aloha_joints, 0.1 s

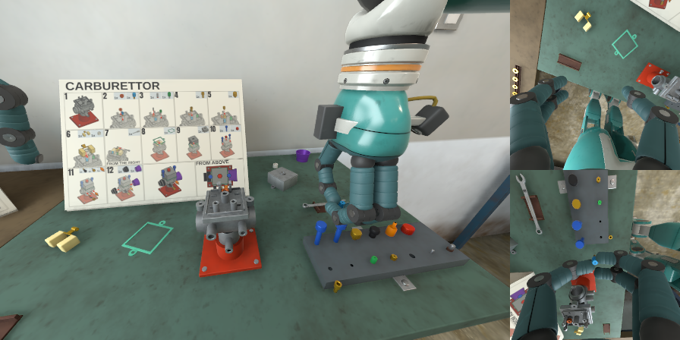R joints 75 58 -67 125 -98 89 84, 354 -146 126, 0 0 -100, -100 3 0, 0, tips 0 -9 130, 12 9 131, -12 6 129. L joints 89 79 -71 125 -81 85 -4, 370 235 220, 1 0 -100, 34 -94 0, 80, tips 0 49 146, 12 -48 146, -12 -48 146. Torso joints 480. Base. Head -9 29. Camera 198 -14 282, 87 -13 -48, -15 -99 0
[1.558, 1.381, -1.244, 2.180, -1.405, 1.492, -0.077, 0.63, 0.000, 0.049, 0.146, 0.012, -0.048, 0.146, -0.012, -0.048, 0.146, 1.312, 1.009, -1.169, 2.178, -1.714, 1.557, 1.461, 0.00, 0.000, -0.009, 0.130, 0.012, 0.009, 0.131, -0.012, 0.006, 0.129, 0.480, 0.000, 0.000, 0.000, -0.150, 0.500]

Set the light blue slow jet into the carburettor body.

[1.559, 1.381, -1.244, 2.180, -1.405, 1.492, -0.077, 0.64, 0.000, 0.049, 0.146, 0.012, -0.048, 0.146, -0.012, -0.048, 0.146, 1.343, 0.970, -1.182, 2.155, -1.706, 1.560, 1.135, 0.00, 0.000, -0.007, 0.128, 0.012, 0.006, 0.129, -0.012, 0.006, 0.129, 0.480, 0.000, 0.000, 0.000, -0.147, 0.499]
